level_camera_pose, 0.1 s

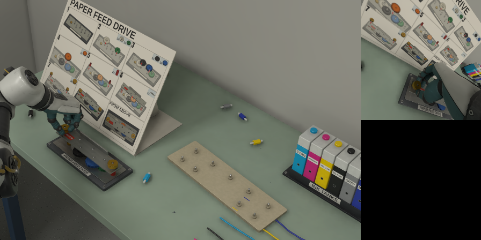R -260 988 1163, 3 100 1, 77 -3 63, 13, tips 11 32 123, 23 65 126, 6 55 122, -10 43 56, -22 42 51. Base. Camera 1042, 3 63 78, 100 -5 0
R435747541503600501577497563013t500500500i500500500m500500500r500500500l500500500 B500500500

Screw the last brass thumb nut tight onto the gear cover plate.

R434747542502600501577497564020t501496500i500505500m500505500
